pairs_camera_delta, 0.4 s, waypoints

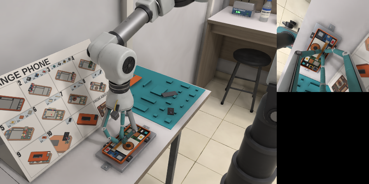R -59 156 815, -3 82 57, -81 -35 47, 14, tips 0 -12 199, 12 7 200, -12 7 200. Base. Camera 626, 3 -83 -56

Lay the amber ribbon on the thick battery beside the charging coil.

position x=+1 y=-16 z=-12 grip=+1 thumb thumb_x=+0 thumb_y=-2 thumb_z=+1 index index_x=-1 index_y=+0 index_z=+0 middle middle_x=+0 middle_y=+0 middle_z=+0 | base forward=+0 left=+0 turn_left=+0.0
